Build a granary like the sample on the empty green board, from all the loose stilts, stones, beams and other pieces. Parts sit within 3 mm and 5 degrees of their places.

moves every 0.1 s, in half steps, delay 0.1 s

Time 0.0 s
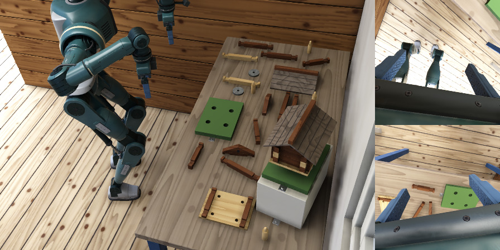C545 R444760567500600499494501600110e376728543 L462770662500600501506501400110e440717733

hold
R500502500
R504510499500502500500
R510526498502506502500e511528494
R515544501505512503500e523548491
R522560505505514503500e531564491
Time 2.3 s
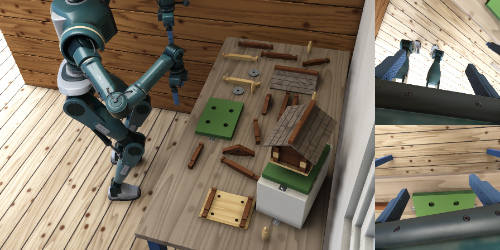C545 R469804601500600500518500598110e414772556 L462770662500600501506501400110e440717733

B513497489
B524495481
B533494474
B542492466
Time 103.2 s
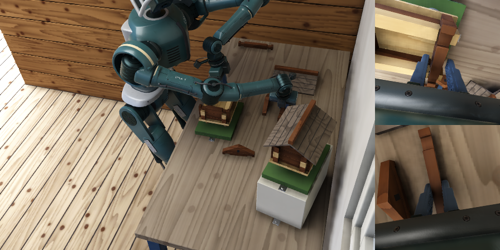C545 R582833603513592536593501462018e503771566 L517804609519598493533500594032e558728662

R485436495 L544460543500500502500
R474430493 L560478567501500504500
R461432492500498502500 L567494580501500506505e505508634
R450436488 L565504590501500506500
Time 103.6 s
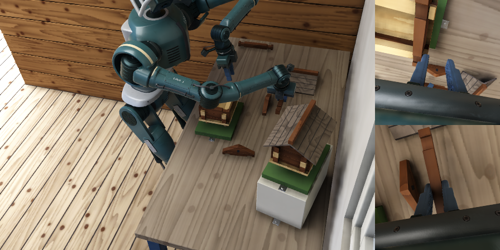C545 R578819602514593535593500462018e502767556 L527798620517598494533501594032e559725679

R444442488 L561508591503500503500
R437448485 L557510594503500503500
R433452486500498502500 L556512594503500503500
R431458484 L552514597503498503500
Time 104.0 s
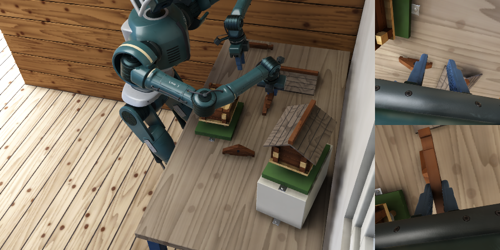C545 R567807599514593535593500463018e496763542 L539799639513599494533501594037e556730709

R427460485 L551518599503498505500
R427464483 L549518600
R425468484500498502500 L546518598503500503500
R424472482 L542520599503500503500
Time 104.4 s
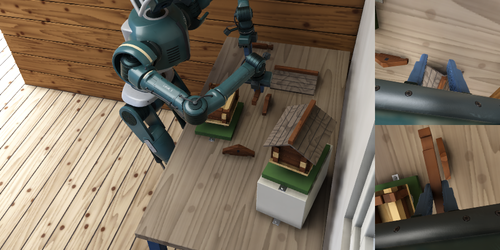C545 R552799595514593535593500464018e488761531 L549803659510599496532501595037e542740734

R424474482 L539522602503500505500
R422478482500498502500 L537522602
R420482483 L537522602503500503500e420534544
R422488482 L533522603503500503500e429534532
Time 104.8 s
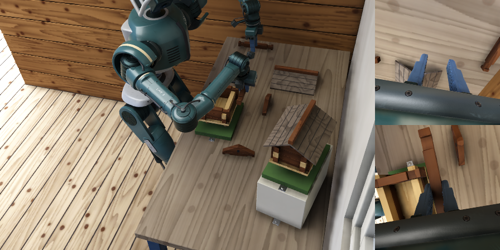C545 R535794592513593535593500464018e479759521 L557807680506600497532501595037e524748749

R431498482502498502500 L529524602503500503500e432532527
R448510489 L525528603503500503500e437524522
R466516495 L523528604503500503500e444522516
R485514497 L518532602503500505500
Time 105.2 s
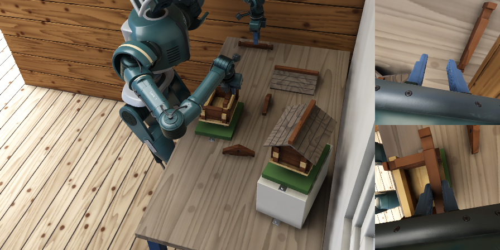C545 R523794589513592536594500465018e469760514 L563812702503600498532501595037e509755755

L512536600
L505536579503500503500
L501532553
L500520527
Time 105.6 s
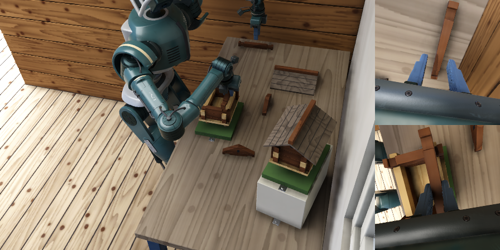C545 R521795588512593536594501465018e467761513 L565820720500600499532501595037e500757757

hold
hold
hold
hold
R502510498498500498500 L499518496500498500500
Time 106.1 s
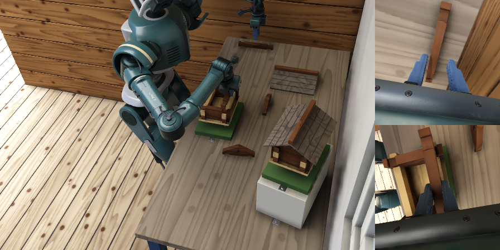C545 R521795588512593536594501465018e467761513 L565821722500600500532500595037e499757757

R503520497 L497538495500498502500e508502498
R502526498498500498500 L495556495e512502497
R500526498 L497558497
R500524500 L498552498502500500500
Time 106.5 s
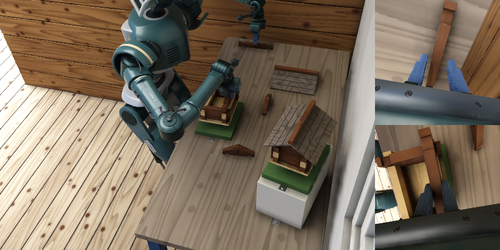C545 R522800588513593534594499465018e467762514 L564830721499600500532501595037e501757757

R500520500 L500534500e516482499
R500514500 L500518500
hold
hold
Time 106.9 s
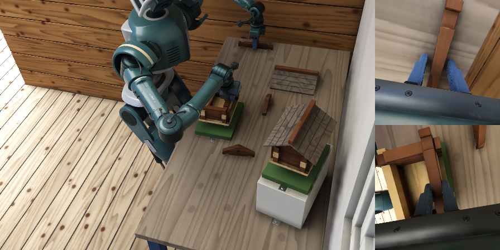C545 R522803588514593535594499465018e466764514 L564836721499600501532500595037e504754756

hold
R500502500500500500514 L500500500500500500464
hold
hold
hold
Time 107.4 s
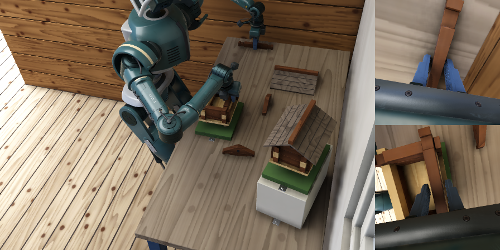C545 R522803588514593535594499465032e466765514 L564836721499600501531500595022e504754756

hold
hold
R500490500 L499488496500502500500
R500474500 L498466492500506500500
R501460496498504502500 L496446472500514500500
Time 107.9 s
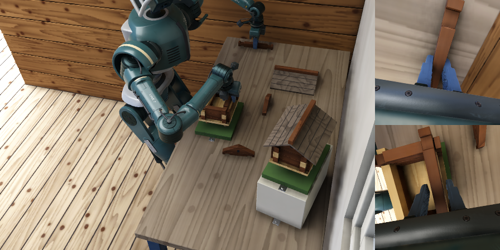C545 R522803588513593535594499465032e466764514 L564835721499600501532500595018e504754756

R502456491497512505500 L492436446498522500500
R504458483497520505500 L487434423498530500500
R506468472497526507500 L481440412500532502500
R508478461495530507505 L475446407500532502500
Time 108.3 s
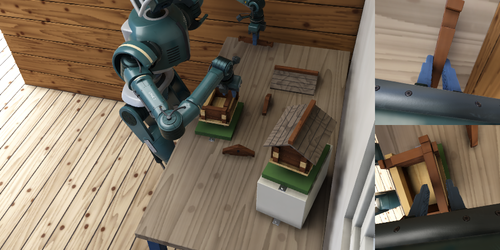C545 R522794586514594532591501458032e467760513 L562823711500600500545500589018e505753756

R509486455495530507500 L473450404500532500500
R508492453496530509500 L471454404498530500500
R508496453496530509500 L466456403498532500500
R508500453495530507500 L464460403498532502500
